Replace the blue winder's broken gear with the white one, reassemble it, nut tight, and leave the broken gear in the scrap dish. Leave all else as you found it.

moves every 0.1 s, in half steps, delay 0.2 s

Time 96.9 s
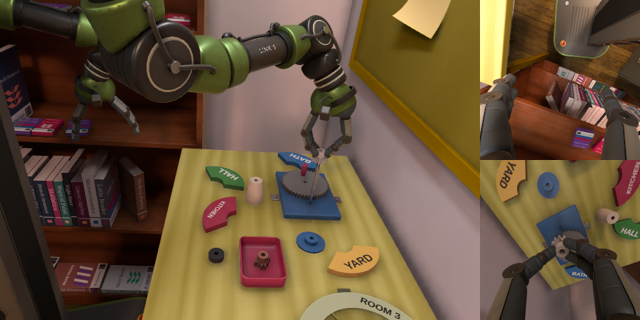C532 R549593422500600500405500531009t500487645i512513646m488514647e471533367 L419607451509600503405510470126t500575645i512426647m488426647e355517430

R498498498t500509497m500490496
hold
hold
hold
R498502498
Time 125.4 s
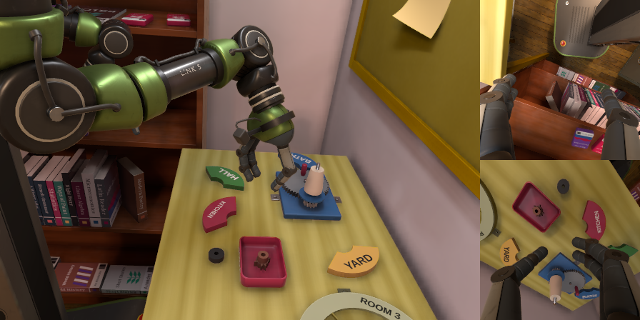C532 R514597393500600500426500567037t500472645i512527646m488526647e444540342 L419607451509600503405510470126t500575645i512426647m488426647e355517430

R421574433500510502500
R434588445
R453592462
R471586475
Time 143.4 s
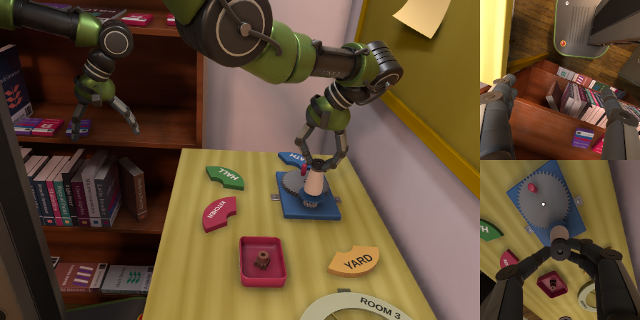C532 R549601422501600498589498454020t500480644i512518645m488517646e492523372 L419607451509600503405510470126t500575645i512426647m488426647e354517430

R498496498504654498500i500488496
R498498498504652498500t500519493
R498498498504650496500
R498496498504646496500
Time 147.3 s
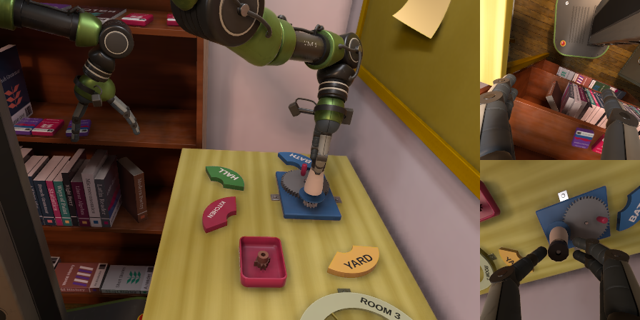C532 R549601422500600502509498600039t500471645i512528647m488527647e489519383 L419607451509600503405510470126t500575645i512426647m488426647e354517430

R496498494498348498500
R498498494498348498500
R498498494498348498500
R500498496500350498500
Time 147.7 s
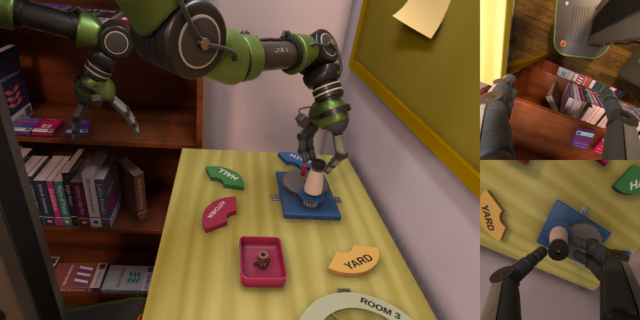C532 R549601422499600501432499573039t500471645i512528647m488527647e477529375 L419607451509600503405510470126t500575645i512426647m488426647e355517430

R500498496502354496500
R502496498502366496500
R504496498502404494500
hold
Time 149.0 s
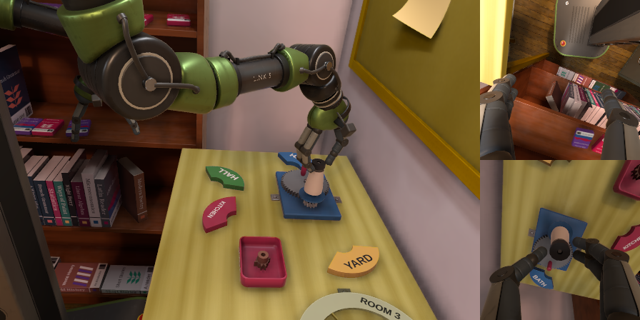C532 R549600422501600500409501458037t500472645i512527647m488526647e466536360 L419607451509600503405510470126t500575645i512426647m488426647e355517430

R498498500500540502500t500502500i500499500m500499500
R498500498500580500500t500509497i500494498m500493498
R498500498498614500500t500519492i500486495m500486495
R498500498498634498500t500526488i500482493m500481492
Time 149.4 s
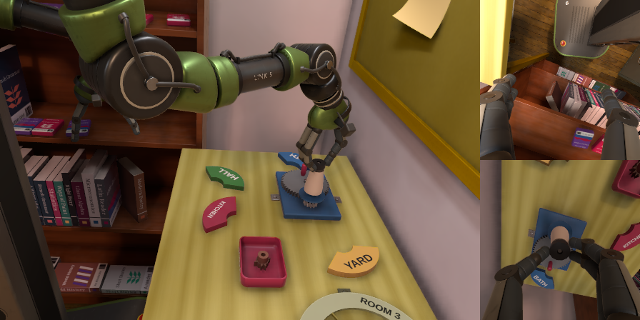C532 R549600422500600500407500463027t500476646i512521647m488520647e466536360 L419607451509600503405510470126t500575645i512426647m488426647e354517430

R498498498498646498500t500522491i500488496m500485494
R498498498498650498500t500522491i500487496m500484494
R498496498498652498500t500522491i500487495
R498498498498654498500
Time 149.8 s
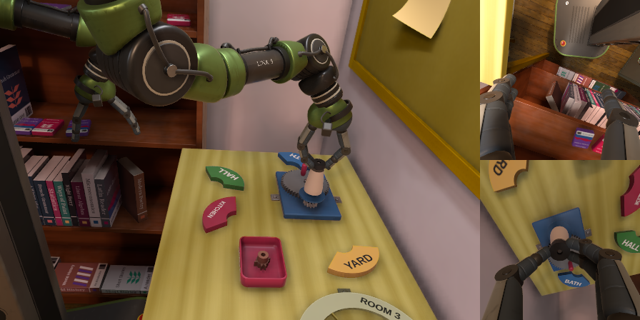C532 R549601422499600500404499528021t500479644i512517645m488517646e470533367 L419607451509600503405510470126t500575645i512426647m488426647e355517431

R496498498498654498500
R496496498498654500500
R496496498498652502500
R498496498498652502500
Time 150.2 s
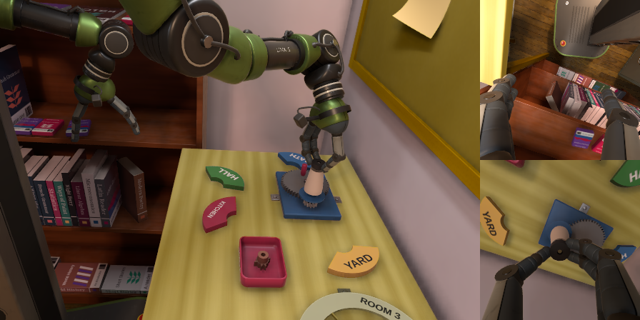C532 R549601422500600502456499590020t500479644i512517645m488517646e481526378 L419607451509600503405510470126t500575645i512426647m488426647e354517431

R496496498498652504500
R496496500498652504500
R496496500500652504500
R498496500500654502500
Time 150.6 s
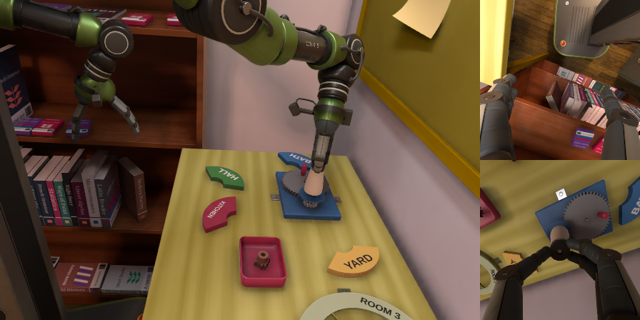C532 R549601422502600501537499593020t500479644i512517645m488517646e493516384 L419607451509600503405510470126t500575645i512426647m488426647e354517430

R498498500502654502500
R498498500502654502500
R498498500504652502500
R498498500504652502500
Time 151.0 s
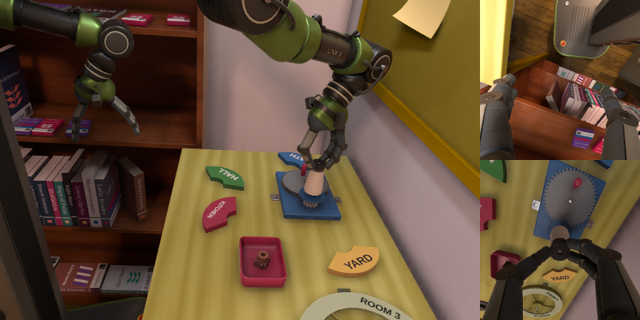C532 R549601422502600499594499535020t500479644i512517645m488517646e499513382 L419607451509600503405510470126t500575645i512426647m488426647e354517430

R498498500504652502500
R498498500504654502500
R498498500504654500500
R498498500504654500500
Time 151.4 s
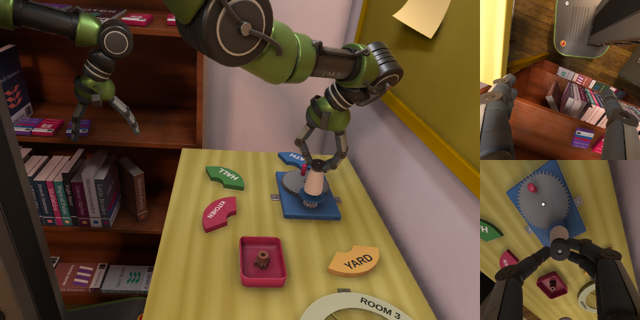C532 R549601422501600499589498454020t500479644i512517645m488517646e492522372 L419607451509600503405510470126t500575645i512426647m488426647e354517430

R498498500504654500500
R498498498504652498500
R498498498502650498500
R498498498502646496500
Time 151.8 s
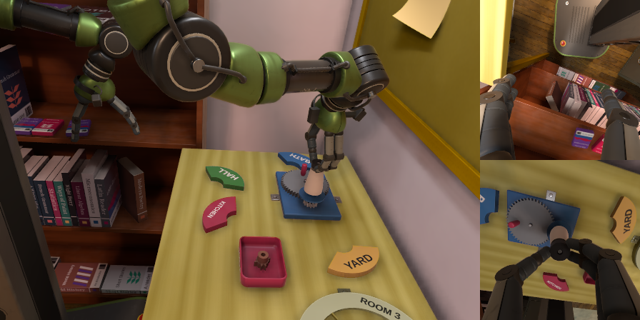C532 R549601422500600498525498403020t500479644i512517645m488517646e479531363 L419607451509600503405510470126t500575645i512426647m488426647e355517430

R498496500504618496500
R498496500504576496500
hold
hold
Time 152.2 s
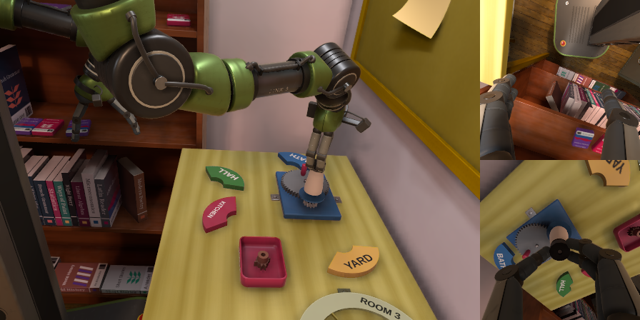C532 R549601422499600499449498414020t500479644i512517645m488517646e469535359 L419607451509600503405510470126t500575645i512426647m488426647e355517430

hold
hold
R498496498500500498500
Rt500511497i500493498m500492498
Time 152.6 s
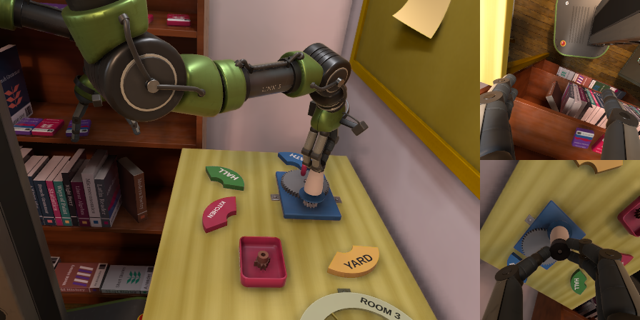C532 R549601422499600500436500423020t500479644i512517645m488517646e467536359 L419607451509600503405510470126t500575645i512426647m488426647e355517430

R498498498t500499500i500499500m500499500
Rt500499500i500501500m500501500
Rt500498500i500503500m500502500
R498498498500478500500t500497500i500504500m500504500
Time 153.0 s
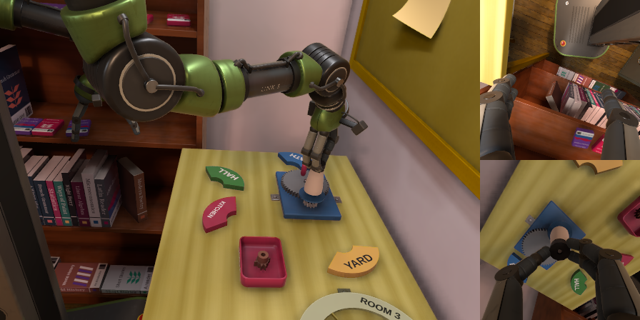C532 R549601422500600500436500423023t500477645i512518645m488518646e467536359 L419607451509600503405510470126t500575645i512426647m488426647e354517430

R498500498500440500500t500496500i500507500m500507500
R500500498500402500500t500495500i500507501m500507500
R500498500500376500500
R502498502502360500500
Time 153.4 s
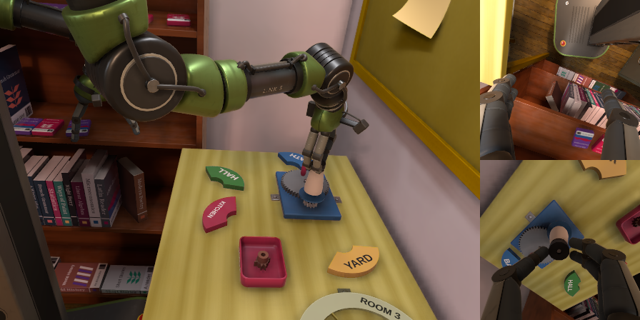C532 R548601422500600499450499413032t500473645i512523645m488523646e468536359 L419607451509600503405510470126t500575645i512426647m488426647e354517430

R502496502502352500500t500501500
R502496502504348500500t500501500
R500496502504348502500i500501500
R500496502502348502500
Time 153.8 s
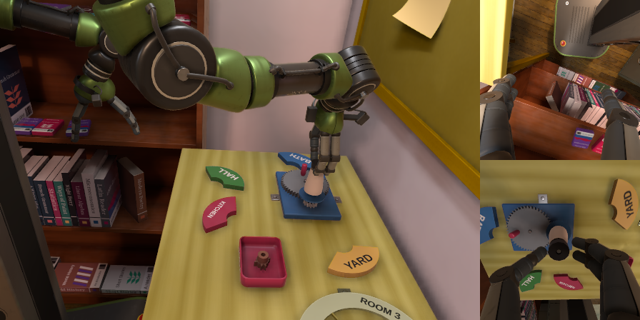C532 R549601421501600498523498403038t500471645i512526646m488527646e477533362 L419607451509600503405510470126t500575645i512426647m488426647e354517430

R498496502502348502500
R496496502500348502500
R496496500500348502500
R496494500498348502500
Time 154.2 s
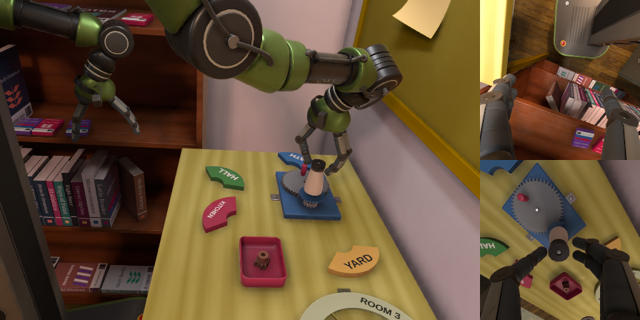C532 R549601422502600500588498452038t500472645i512527646m488527646e490524370 L419607451509600503405510470126t500575645i512426647m488426647e354517430

R494494500498348504500
R494496500498348504500
R494496500498348502500
R496496500498348502500
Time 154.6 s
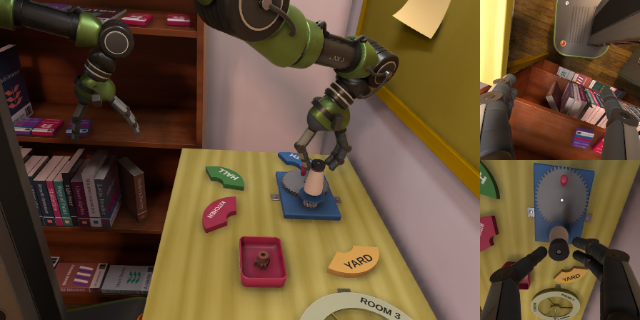C532 R549601422501600500594499533038t500472645i512527646m488527646e499515380 L419607451509600503405510470126t500575645i512426647m488426647e354517430

R496496498498348500500
R496498498498348500500
R496498496496348500500
R496498496496348500500
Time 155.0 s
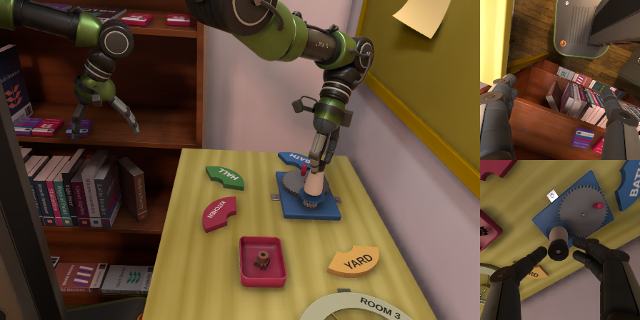C532 R549601422501600501539498592038t500472645i512527646m488527646e495514385 L419607451509600503405510470126t500575645i512426647m488426647e354517430

R496498494496348500500
R496498494498348498500
R496496494498348498500
R498496496498348498500
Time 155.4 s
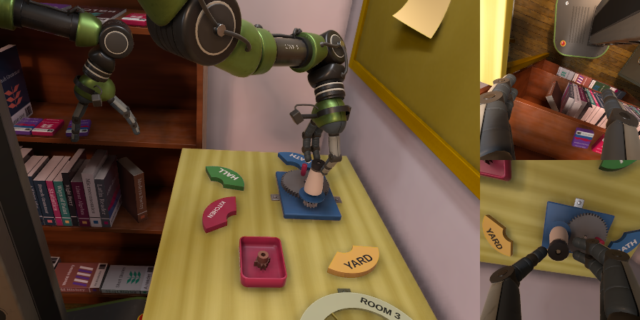C532 R549601422499600501458499591038t500472645i512527646m488527646e483524380 L419607451509600503405510470126t500575645i512426647m488426647e354517430

R498496496498348498500
R498498496500350498500
R500498496502356496500
R502498496502366496500
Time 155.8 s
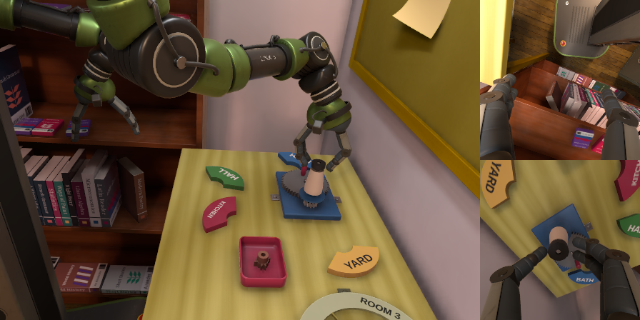C532 R548601422498600500404498529038t500472645i512527646m488527646e472532369 L419607451509600503405510470126t500575645i512426647m488426647e355517430

R504496496502404494500
R504496498502444494500
hold
hold
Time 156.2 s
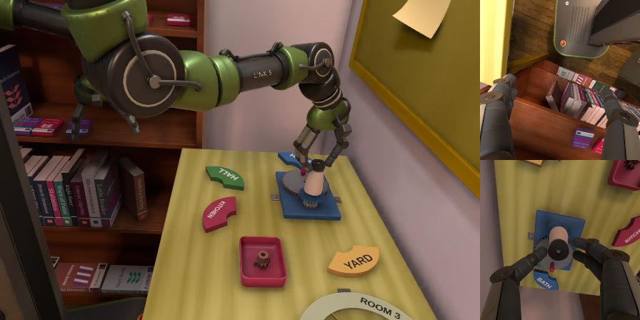C532 R548601422500600500407499464038t500472645i512527646m488527646e466536361 L419607451509600503405510470126t500575645i512426647m488426647e355517430

hold
hold
Rt500503500i500497500m500497500
R498500498500500502500t500504500i500496500m500496500
Rt500504500i500496500m500496500
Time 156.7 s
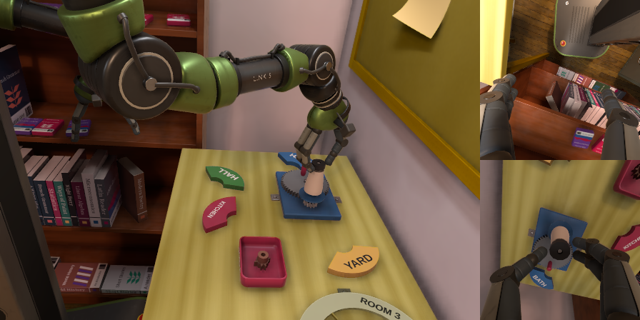C532 R549601422501600500409501458038t500472645i512527646m488527646e466536360 L419607451509600503405510470126t500575645i512426647m488426647e355517430

R498500498500506500500t500504500i500496500m500496500
R498500498500540500500t500504500i500496500m500496500
R498500498500580500500t500499500i500496500m500496500
R498500500500614500500t500505498i500497499m500497499
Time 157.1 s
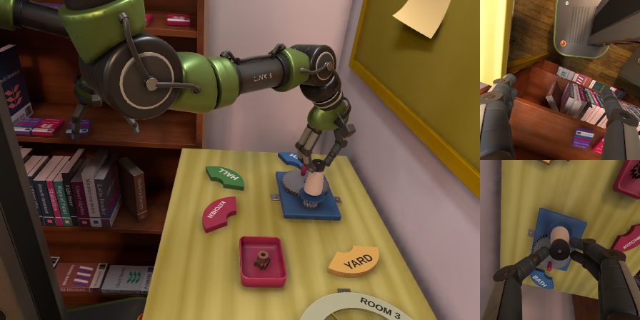C532 R549601422500600500408500460029t500476645i512522646m488522646e466536360 L419607451509600503405510470126t500575645i512426647m488426647e354517430

R498500500500634500500t500516494i500490496m500490496
R500498500498646498500t500528488i500482493m500482493
R500498498498650498500t500533484i500479491m500479491
R498496498498652498500i500481492m500479491
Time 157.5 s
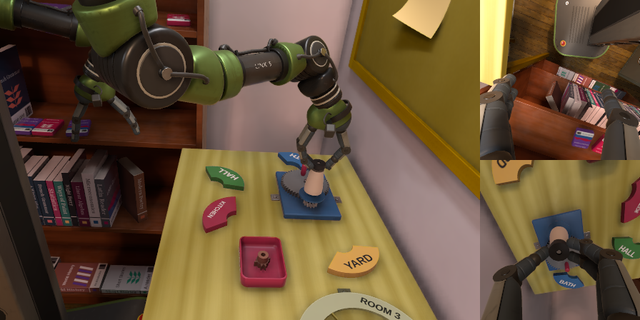C532 R549601422499600501402499518023t500477644i512517645m488517645e469534365 L419607451509600503405510470126t500575645i512426647m488426647e355517430

R498496500498652498500i500480492m500477491
R498496500498652500500
R498496500498652500500
R498496500498652502500
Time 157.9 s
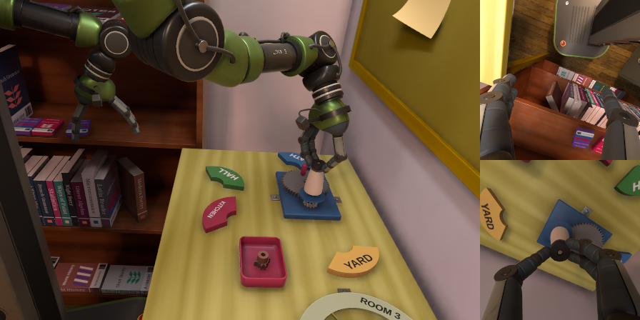C532 R549601422500600501447499585020t500479644i512516644m488517645e478528375 L419607451509600503405510470126t500575645i512426647m488426647e354517430

R498496500498652502500t500529486i500481492m500478491
R498496500498654502500
R498496500498654502500
R498496498500654504500
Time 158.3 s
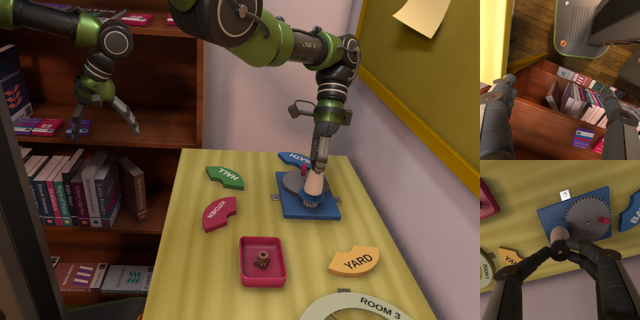C532 R549601422501600501527499596020t500479644i512516645m488517645e490518384 L419607451509600503405510470126t500575645i512426647m488426647e354517430

R498496498502652504500
R498496498502652502500t500528487i500482493m500479491
R498496500502652502500
R498496500504654502500
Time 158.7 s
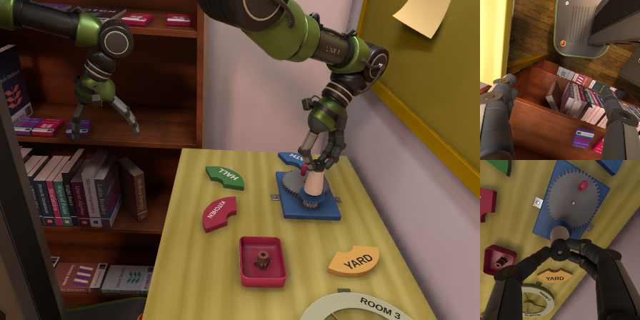C532 R549601422502600500589499545020t500479644i512516645m488517645e499512384 L419607451509600503405510470126t500575645i512426647m488426647e354517430

R498496500504654502500
R498496500504654502500
R498496498504654502500
R498496498506654500500
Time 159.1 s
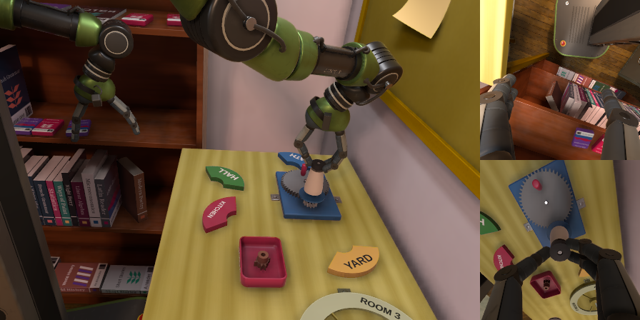C532 R549601422502600498593498464021t500479644i512516645m488517645e495520374 L419607451509600503405510470126t500575645i512426647m488426647e354517430

R498496498506654500500
R498496498506654498500
R498496498504654498500
R498496498504650498500
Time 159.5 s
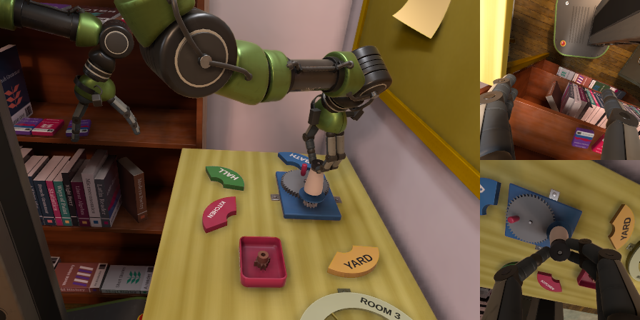C532 R549602422500600498536498407021t500479644i512516645m488517645e483529365 L419607451509600503405510470126t500575645i512426647m488426647e354517430

R498496498504646496500
R498496500506620496500
R498496500506576496500
R498496500504538496500
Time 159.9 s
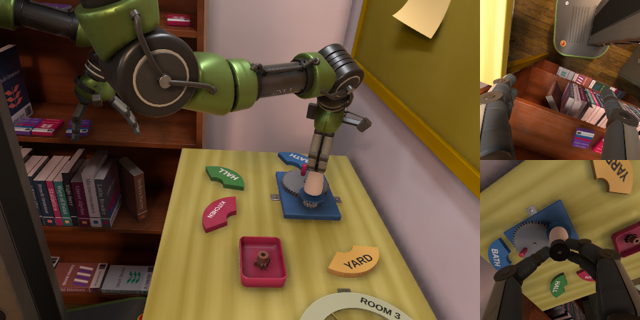C532 R549602422499600498457497410020t500479644i512516645m488517645e471535360 L419607451509600503405510470126t500575645i512426647m488426647e354517430

Rt500527488
hold
Ri500483493
R498496500502500498500
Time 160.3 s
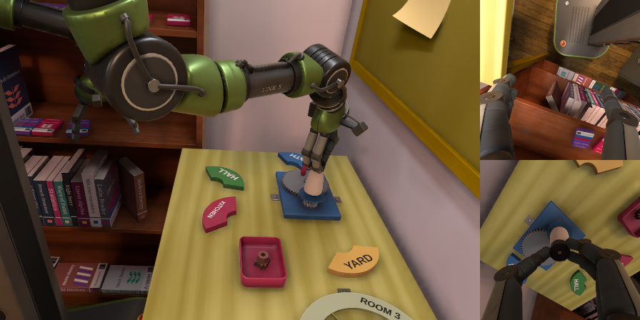C532 R549602422499600499436499423021t500479644i512516645m488517645e468536359 L419607451509600503405510470126t500575645i512426647m488426647e354517430

hold
Rt500514495i500491497m500489496
R498496498t500499500i500499500m500499500
Rt500499500i500501500m500501500
Rt500498500i500502500m500502500
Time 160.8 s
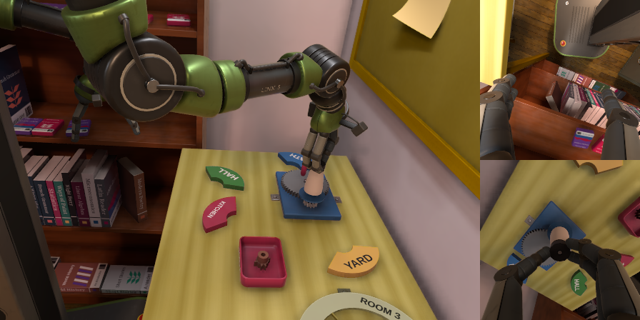C532 R549601422500600500436500423021t500478644i512516645m488517645e467536359 L419607451509600503405510470126t500575645i512426647m488426647e355517430

R498498500500478500500t500498500i500504500m500504500
R498498500500440500500t500498500
R498498498500402500500t500498500
R500498498500376500500
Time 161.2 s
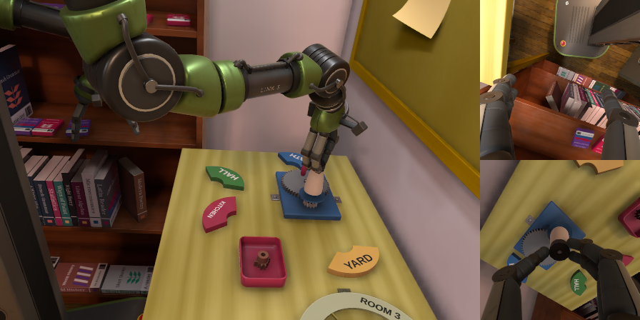C532 R549601422500600500438500422027t500475644i512519645m488520646e467536359 L419607451509600503405510470126t500575645i512426647m488426647e354517430

R502498500502360500500
R502498502502352500500i500503500m500503500
R502496504504348500500i500505501m500504501
R500496502504348502500
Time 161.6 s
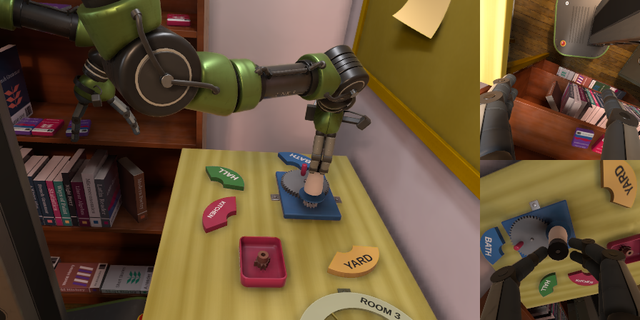C532 R548601421500600498492498400031t500473645i512521645m488522646e474534360 L419607451509600503405510470126t500575645i512426647m488426647e354517430

R500496502502348502500t500499501
R498496502502348502500i500502500m500502500
R496496502500348502500i500502500
R496496500500348502500
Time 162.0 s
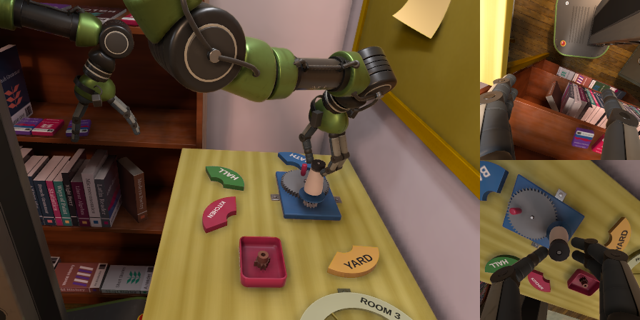C532 R549602421501600499569499427035t500473645i512525646m488526646e487527367 L419607451509600503405510470126t500575645i512426647m488426647e354517430

R496494500500348502500
R494494500498348504500
R494496500498348504500
R494496500498348502500
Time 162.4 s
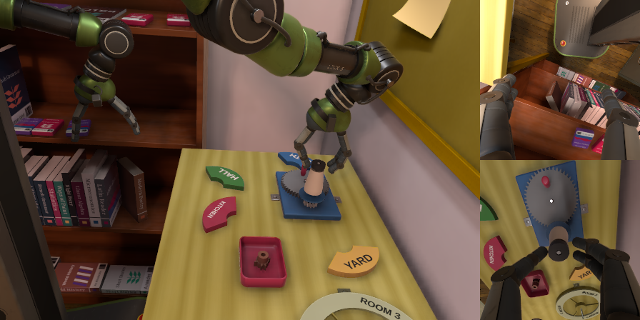C532 R549602422502600500600498502038t500472645i512527646m488527646e498517377 L419607451509600503405510470126t500575645i512426647m488426647e354517430

R496496500498348502500
R496496498498348500500
R496498498498348500500
R496498496498348500500
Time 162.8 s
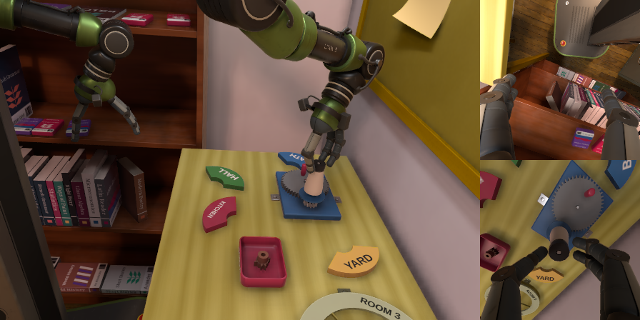C532 R549601422501600501565499576038t500472645i512527646m488527646e497513385 L419607451509600503405510470126t500575645i512426647m488426647e354517430

R496498496496348500500
R496498494496348498500
R496498496498348498500
R496498496498348498500
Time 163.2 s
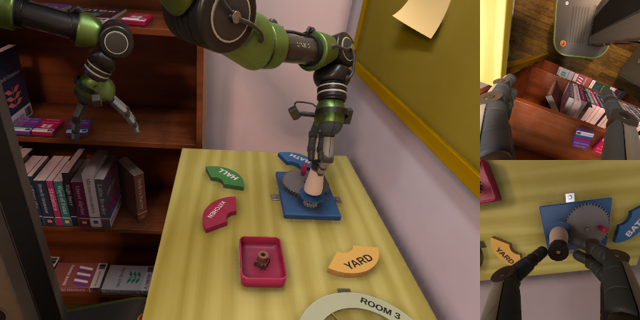C532 R549601422500600502488498599038t500472645i512527646m488527646e487521382 L419607451509600503405510470126t500575645i512426647m488426647e354517430

R498496496498348498500
R498496494498348498500
R498496494500350496500
R500498496502356496500
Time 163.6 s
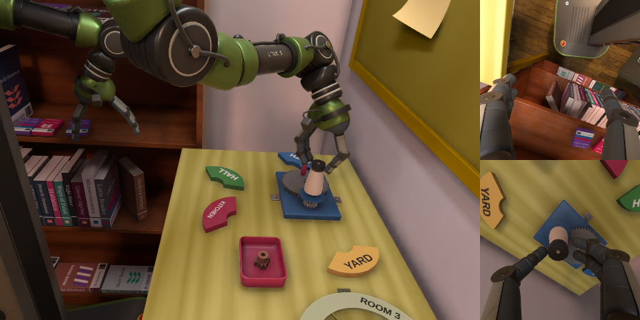C532 R548601422499600501418499558038t500472645i512527646m488527646e474531372 L419607451509600503405510470126t500575645i512426647m488426647e355517430

R502498496502366496500
R504496498502404496500
R504496498502444496500
hold
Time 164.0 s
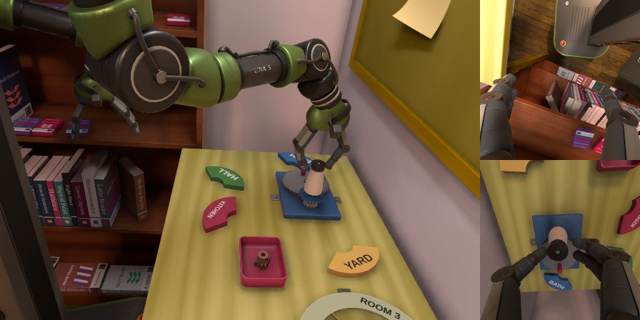C532 R548601422498600500402498481038t500472646i512527646m488527646e467535362 L419607451509600503405510470126t500575645i512426647m488426647e355517430

hold
hold
hold
Rt500503500i500497500m500497500
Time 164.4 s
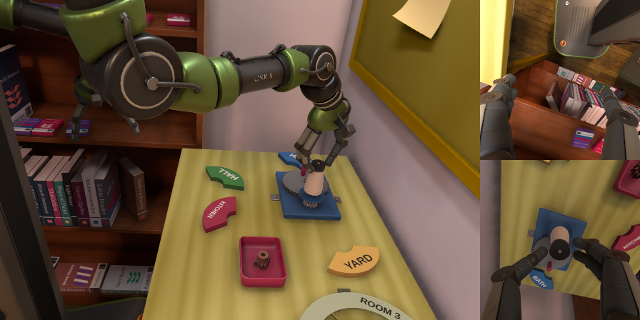C532 R549601422500600500409500458038t500472646i512527646m488527646e466536360 L419607451509600503405510470126t500575645i512426647m488426647e355517430

R498500498t500505500i500490500m500490500
Rt500505500
R498500498500506500500t500505500i500496500m500495500
R498500498500540500500t500502500i500497500m500497500
R498500500500580500500t500512495i500492497m500492497
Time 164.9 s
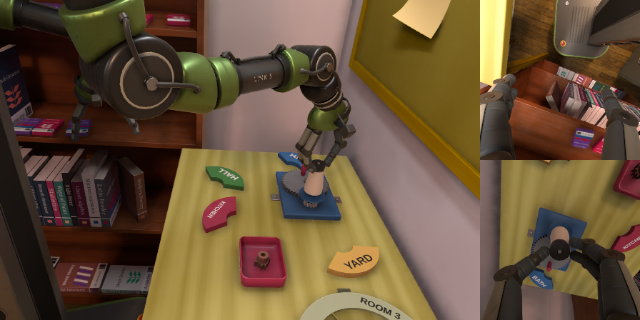C532 R549601422500600500409500458027t500476646i512520646m488520646e466536360 L419607451509600503405510470126t500575645i512426647m488426647e355517430

R498500500500614500500t500524489i500482493m500483493
R498498500498634500500t500532483i500477490m500478490
R498498498498642498500t500532484
R498496498498646498500i500476490m500478491
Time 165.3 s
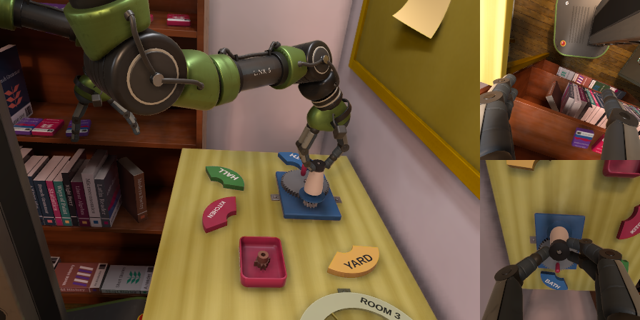C532 R549601422499600500401499490021t500478645i512518646m488516645e467535363 L419607451509600503405510470126t500575645i512426647m488426647e354517430

R498496498498648496500t500531484
R498496498498648498500i500476489m500478490
R498496498498648500500
R498496498498648500500
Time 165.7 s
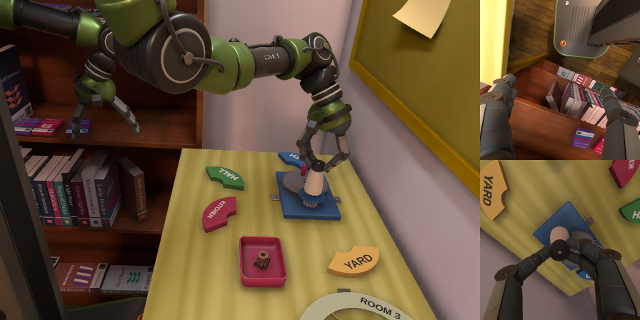C532 R549602422499600501422499563020t500479644i512517646m488516645e475530372 L419607451509600503405510470126t500575645i512426647m488426647e354517430

R496496498496648502500
R496496500496648502500
R496496498498648502500
R496494498498648502500
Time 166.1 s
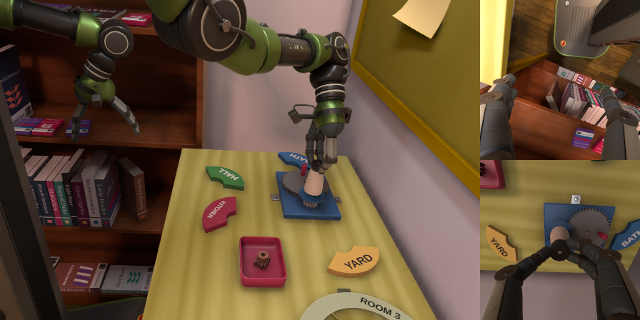C532 R549602422501600502492498600020t500479644i512517645m488515645e487521382 L419607451509600503405510470126t500575645i512426647m488426647e354517430

R496494498500648502500
R496494500500646504500
R496494500500628504500
R496494500500604504500
